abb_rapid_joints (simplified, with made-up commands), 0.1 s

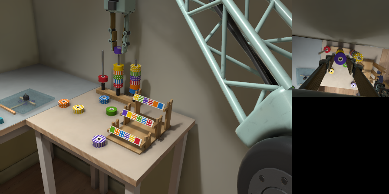R joints 39 58 51 0 72 51, 837 -644 280, 0 0 -100, -100 -1 0, 50. Torso joints 182. Base. Camera 100 252 596, 48 -76 -44, -83 -56 7
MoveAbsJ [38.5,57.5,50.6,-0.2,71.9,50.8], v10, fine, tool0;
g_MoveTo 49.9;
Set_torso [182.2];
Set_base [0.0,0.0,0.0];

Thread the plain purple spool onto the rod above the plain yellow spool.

MoveAbsJ [38.5,57.9,51.0,-0.2,71.1,50.8], v80, fine, tool0;
g_MoveTo 45.7;
Set_base [0.0,-0.1,0.0];
